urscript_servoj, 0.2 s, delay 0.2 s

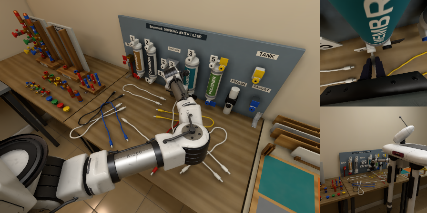R joints 46 89 -96 90 70 -66 48, 897 -15 73, 44 0 -90, 1 -100 1, 12. Torso joints 659. Base. Camera 294 -296 684, 57 39 -72, 54 -84 -4
servoj([0.8041, 1.5611, -1.6765, 1.5623, 1.2213, -1.1477, 0.8397])
rq_move(227)
set_torso([0.659])
set_base([0.000, 0.000, 0.0000])

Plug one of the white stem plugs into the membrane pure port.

servoj([0.7877, 1.5558, -1.6743, 1.5274, 1.2235, -1.1426, 0.8223])
rq_move(255)
set_base([0.000, 0.000, 0.0004])
